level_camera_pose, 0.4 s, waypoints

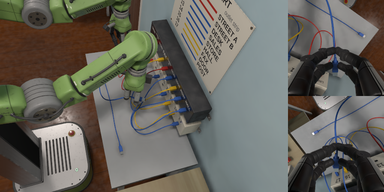R 23 671 427, -3 100 -2, 17 3 98, 0, tips 19 -3 146, 18 6 147, -18 11 145, -18 -12 145. L -43 702 735, -3 100 -1, -71 -1 71, 0, tips 19 3 147, 18 -7 146, -18 -13 146, -18 10 146. Base. Camera 925, 8 84 54, 100 -10 0
R506668357497600498517503598000t500500500i500500500m500500500r500500500 L489675434497600499429499571000t500500500i500500500m500500500r500500500 B500500500

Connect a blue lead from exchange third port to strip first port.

R506667376499600500493500600000t500531477i500457465m500459471r500541472 L501672439499600499454500589000t500467476i500542467m500543470r500458469
